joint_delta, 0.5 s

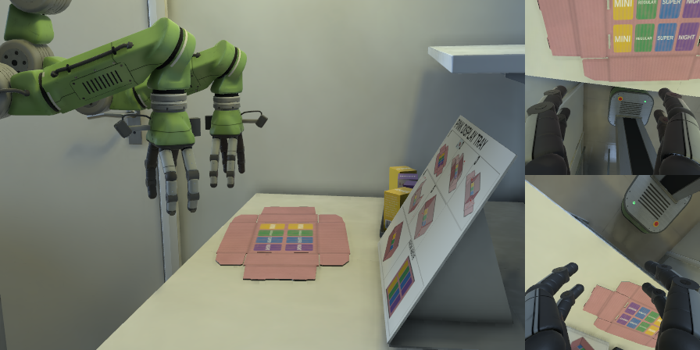R joints -14 -16 81 44 124 143 8, 483 -100 153, -3 0 -100, -62 78 2, 95, tips 18 -57 147, 18 54 147, -18 54 147, -18 -54 147. L joints 7 -17 71 55 54 -140 143, 483 246 118, -1 0 -100, 10 -100 0, 126, tips 18 74 147, 18 -74 147, -18 -74 147, -18 74 147. Torso joints 754. Base. Camera 868 -1043 405, -23 95 -21, 97 23 -2

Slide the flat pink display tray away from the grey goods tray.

R491903146299675238274477t500508500i500489499m500489499r500511499 L510751280370378685394500 B500500500
